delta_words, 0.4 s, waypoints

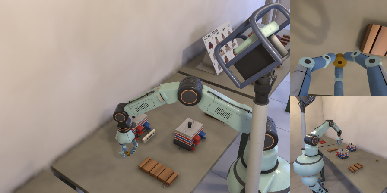R -122 1187 1211, 4 100 -2, 53 -4 -85, 22, tips 0 -16 146, 18 10 146, -18 11 146. Base. Camera 1269, -1 57 82, 100 2 0

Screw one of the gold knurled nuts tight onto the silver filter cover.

R right 104 up 38 away 43 tipright 1 close 14t500513494i486492493m517489491 B500500500
